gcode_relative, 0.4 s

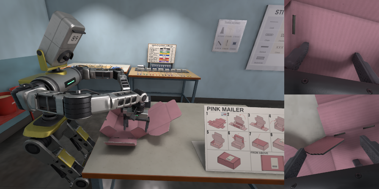R 504 -123 82, -8 3 -100, -100 0 8, 110. L 440 43 15, 1 0 -100, 0 -100 0, 90. Base. Camera 533 -716 541, 0 92 -39, 100 1 4

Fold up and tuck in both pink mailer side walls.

T1 G91 G1 X-26.2 Y-0.5 Z16.9 A-0.2 B4.3 C-0.1 S110.0
